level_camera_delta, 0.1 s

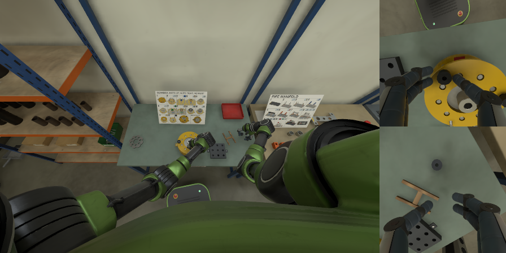R 421 910 431, 0 100 0, 82 0 -57, 35, tips 0 -27 146, 12 25 147, -12 26 147. L 40 919 319, 1 100 -2, -97 2 23, 35, tips 0 27 145, 12 -26 146, -12 -25 147. Base. Head -11 60. Camera 1828, 0 87 50, 100 0 0

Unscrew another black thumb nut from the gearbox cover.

R500500500500500500499t500500500i500500500m500500500 L497500501502581501501t500500500i500499500m500500500 B500500500
